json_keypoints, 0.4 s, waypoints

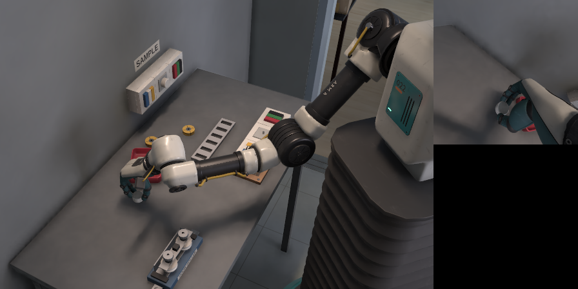R 612 -279 45, 1 0 -100, 71 -70 0, 24, tips 15 26 124, 24 66 126, 6 65 124, -10 42 56, -22 42 51. Base. Camera 668 617 1042, -22 -70 -68, -95 30 0
{"arm": {"points": [611.0, -278.6, 164.6, 596.1, -263.1, 44.5, 627.4, -294.1, 44.7], "thumb": [15.0, 26.4, 123.9], "index": [23.6, 65.5, 125.8], "middle": [6.0, 65.4, 124.1], "ring": [-10.3, 41.7, 56.5], "little": [-21.8, 41.9, 51.5]}, "base": [0.0, 0.0, 0.000]}

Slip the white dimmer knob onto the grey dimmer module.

{"arm": {"points": [525.2, -308.4, 176.0, 515.2, -298.1, 56.0, 535.9, -318.6, 56.1], "thumb": [17.5, 42.4, 119.8], "index": [21.8, 54.2, 122.6], "middle": [6.0, 60.4, 123.1], "ring": [-10.2, 43.5, 55.6], "little": [-21.8, 41.9, 50.6]}, "base": [-0.2, 0.0, 0.000]}
